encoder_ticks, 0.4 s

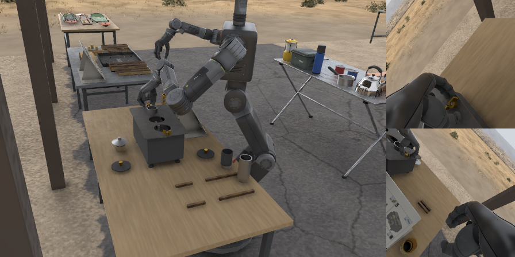R joints 42 68 -30 103 90 -72 -22, 449 -341 342, 0 0 -100, 71 71 0, 34, tips 15 22 124, 24 71 125, 6 72 125, -10 40 66, -21 39 60. L joints 44 28 -61 113 19 -104 73, 428 112 204, -10 5 -99, -96 -25 8, 34, tips 14 -23 125, 23 -71 125, 6 -72 125, -10 -41 64, -22 -39 58. Torso joints 381. Base. Camera 19 1679 883, 9 -89 -45, -99 -13 4
2523,2821,1709,3215,3071,1226,1801,34,15,22,124,24,71,125,6,72,125,-10,40,66,-21,39,60,2544,2363,1352,3334,2269,866,2880,34,14,-23,125,23,-71,125,6,-72,125,-10,-41,64,-22,-39,58,381,0,0,2048

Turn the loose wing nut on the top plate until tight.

2523,2821,1709,3214,3070,1226,1801,34,15,23,124,24,71,125,6,72,125,-10,40,66,-21,39,60,2517,2419,1367,3377,2236,939,2894,34,15,-23,125,23,-72,125,6,-72,125,-10,-41,65,-21,-39,60,381,0,0,2048
